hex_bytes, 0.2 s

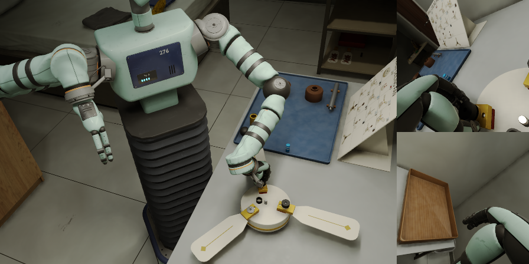R -283 602 637, 0 100 0, 37 0 -93, 81, tips 13 -10 103, 18 89 104, 3 90 105. L 125 1036 854, 2 100 0, -68 1 -73, 28, tips 12 -18 104, 18 -60 106, 3 -57 105. Base. Camera 1938, -6 67 74, 100 10 0

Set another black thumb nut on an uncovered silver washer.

8018048028008008000008008008008008008008008008008017FE8058067F880D8997FF80D8008007E47FA8057C4801800800800
